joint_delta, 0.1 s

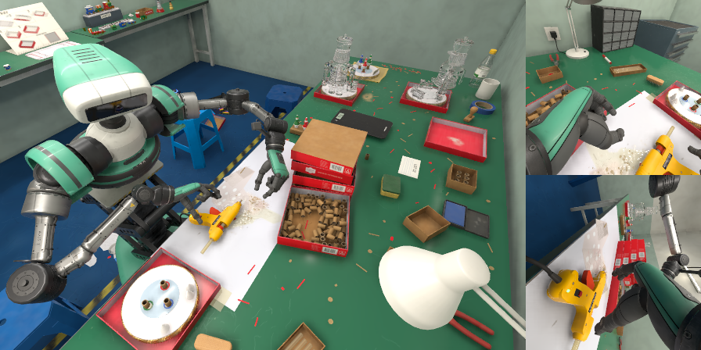R joints 68 51 -62 143 40 -53 -18, 444 14 80, 69 14 -71, -8 99 12, 94, tips 15 -8 124, 24 102 125, 6 101 125, -10 41 66, -22 39 59. L joints 95 56 -68 95 110 -55 24, 602 110 161, -24 -62 -74, -93 37 -1, 16, tips 15 -25 124, 15 -68 126, 7 -43 74, -10 -40 66, -21 -39 60. Torso joints 118. Base. Camera 923 -392 809, -38 61 -70, 86 52 -2

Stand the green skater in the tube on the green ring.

R524495516505533479502501t500500500i500500500m500499500r500500500l501500500 L500500500500500500500501t500500500i499501500m500500500r500500500l500500500
